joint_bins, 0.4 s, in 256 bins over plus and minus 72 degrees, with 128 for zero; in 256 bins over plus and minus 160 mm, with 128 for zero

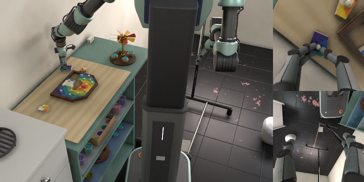R joints -29 2 127 2 -99 -89, 259 -242 969, 0 0 -100, 0 100 0, 126, tips 0 -75 146, 12 74 147, -12 74 147. L joints 3 43 43 51 -60 -9, 317 629 839, 0 0 -100, -90 -44 0, 8, tips 0 12 146, 12 -13 147, -12 -12 147. Torso joints 931. Base. Camera -1249 35 1955, 77 7 -63, 10 -100 1

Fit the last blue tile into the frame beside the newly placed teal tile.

128 128 128 128 128 128 255 128 128 128 128 128 128 128 128 128 121 132 140 131 124 134 6 128 130 128 128 127 128 128 132 128 128 128 128 128
